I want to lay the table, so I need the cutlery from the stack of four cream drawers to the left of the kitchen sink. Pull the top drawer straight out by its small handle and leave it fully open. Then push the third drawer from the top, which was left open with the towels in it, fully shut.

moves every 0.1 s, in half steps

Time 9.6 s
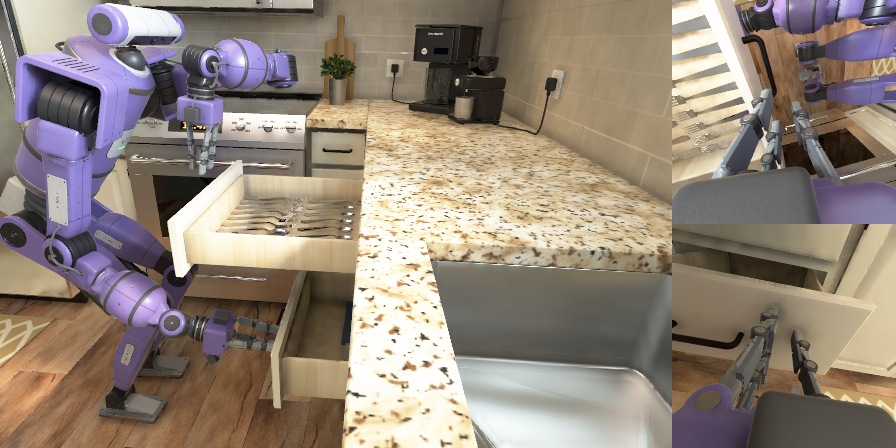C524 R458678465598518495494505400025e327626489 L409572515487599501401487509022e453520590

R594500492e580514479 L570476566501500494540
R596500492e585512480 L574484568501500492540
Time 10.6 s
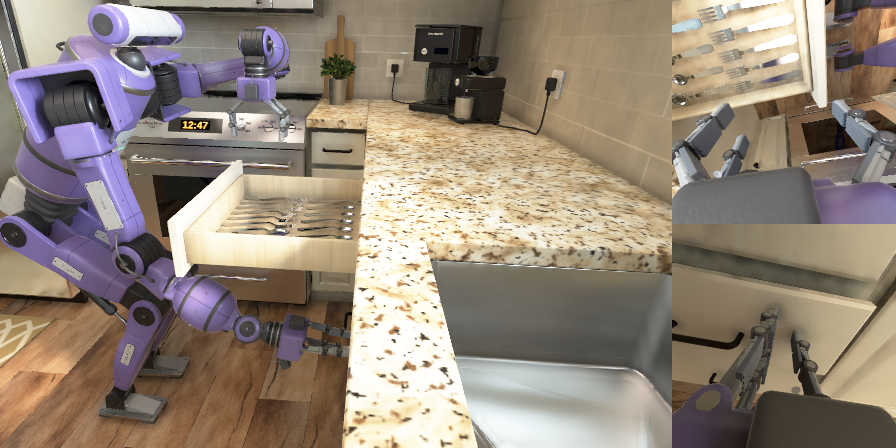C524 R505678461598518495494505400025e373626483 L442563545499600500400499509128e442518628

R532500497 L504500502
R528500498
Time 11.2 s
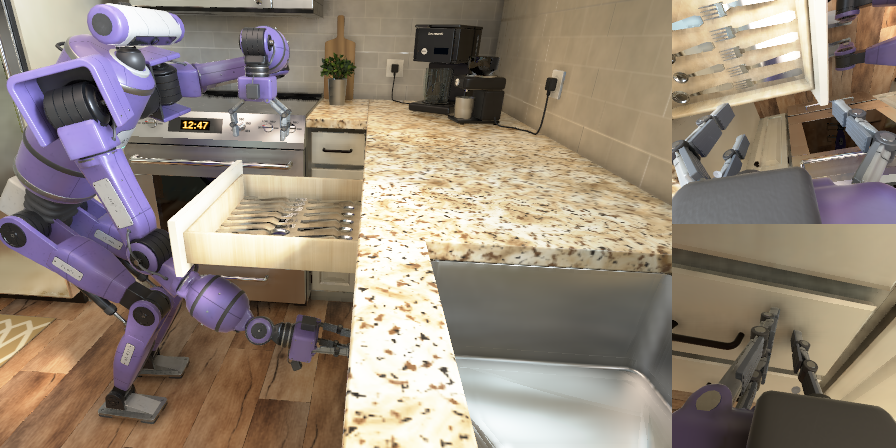C524 R511678460598517496495505400025e381623483 L442563545500600500400500509128e442518628

hold
hold
R488500501500502502519
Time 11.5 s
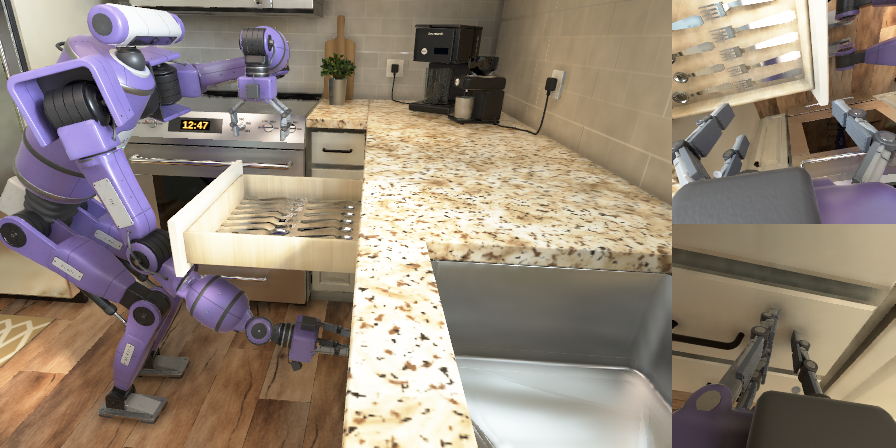C524 R511678460598517496495505400025e381623483 L442563546500600500400500509128e442518628

R464500503500502502540
R432504506500500502540
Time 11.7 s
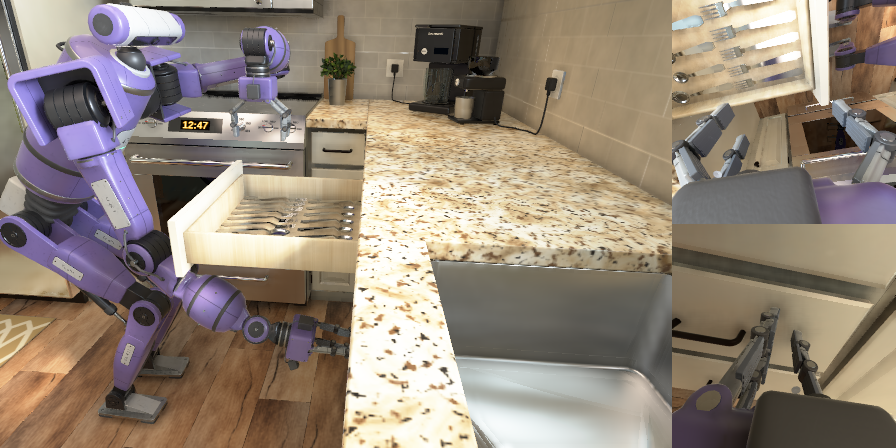C524 R507678461598518495494505400026e376625484 L442563545500600500400500509128e442518628

R414500508500500500540
R412500508500500500540
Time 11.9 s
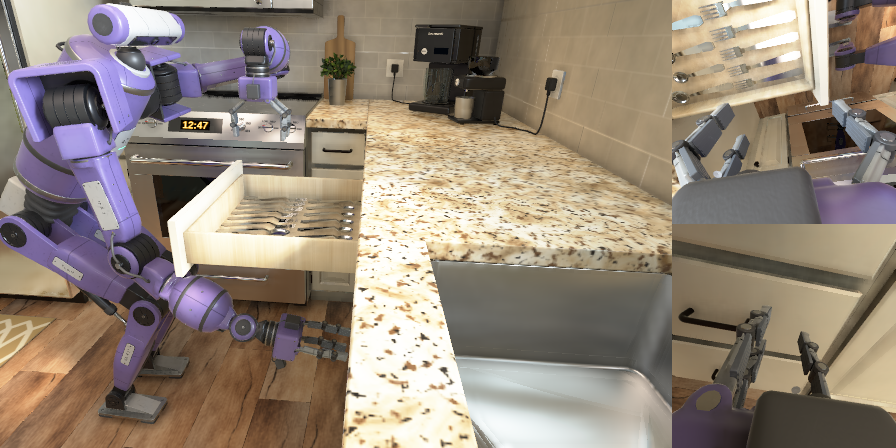C524 R498678461598518495494505400057e366627485 L442563546500600500400500509128e442518628

R422500507500500498540
R442500505500500498540
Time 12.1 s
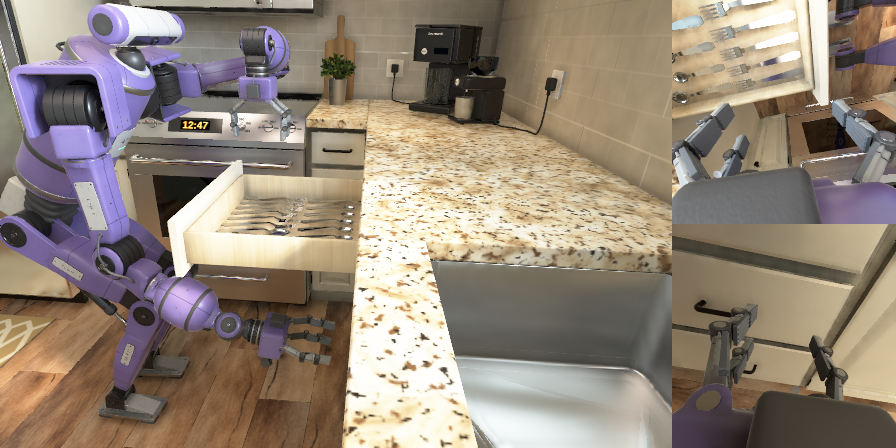C524 R489678462598518495494505400092e356628486 L442563546500600500400499509128e442518628

R464500503500500498536
R482500502
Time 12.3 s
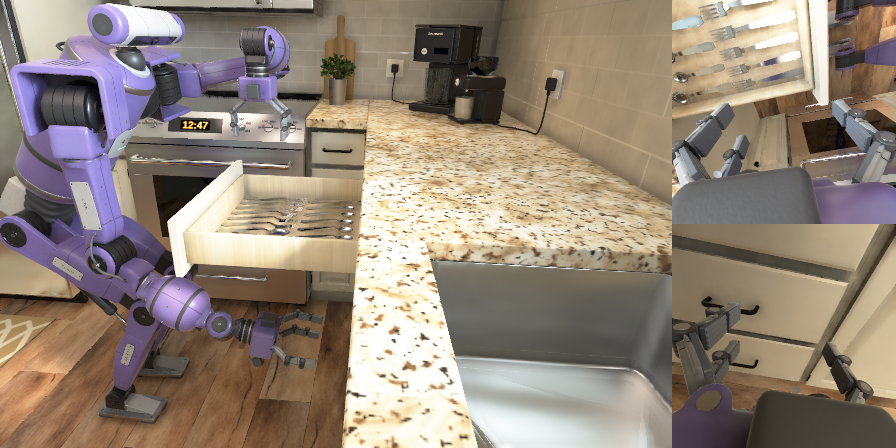C524 R485678463598518495494505400127e352629487 L442563546500600500400500509128e442518628

hold
hold
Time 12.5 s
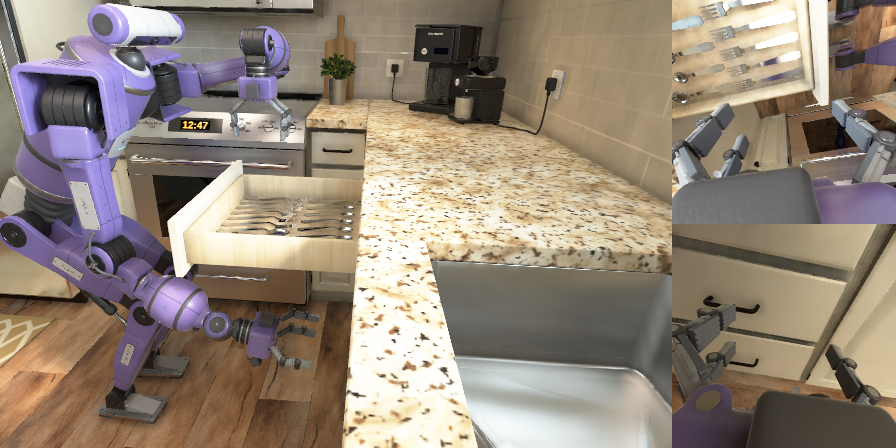C524 R484678463598518495494505400128e351629487 L442563545500600500400500509128e442518628

hold
hold
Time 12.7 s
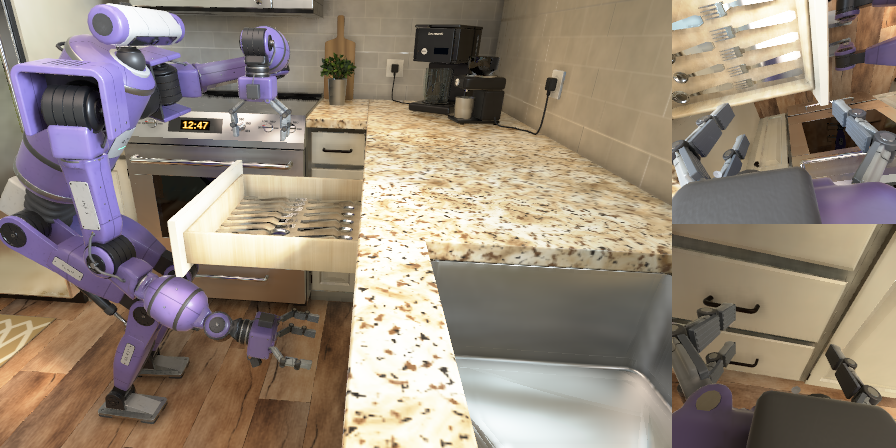C524 R484678463598517495494505400128e351629487 L442563545500600500400500509128e442518628

hold
hold
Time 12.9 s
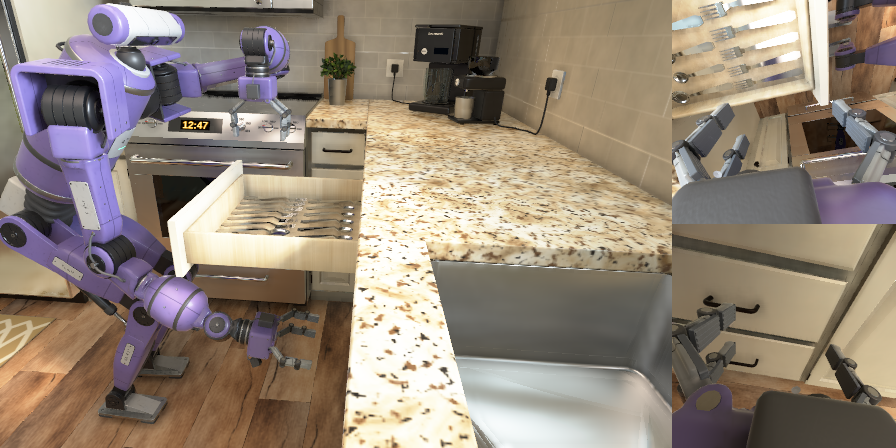C524 R484678463598517495494505400128e351629487 L442563545500600500400500509128e442518628

hold
hold
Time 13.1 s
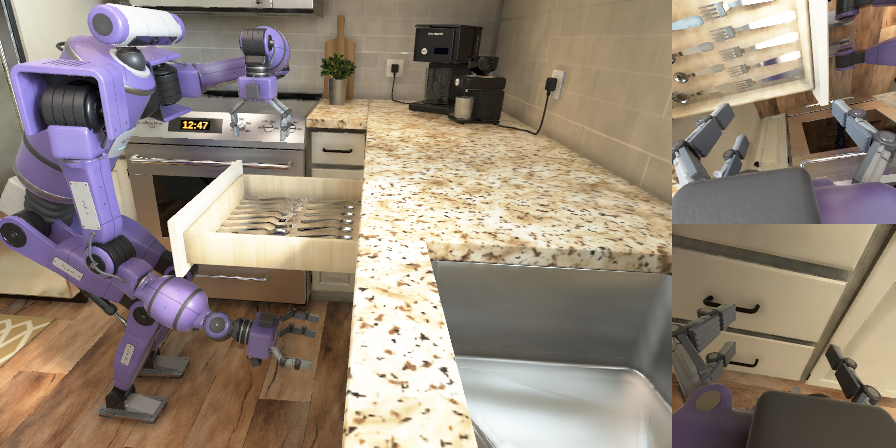C524 R484678463598517495494505400128e351629487 L442563545500600500400500509128e442518628

hold
hold
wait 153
done
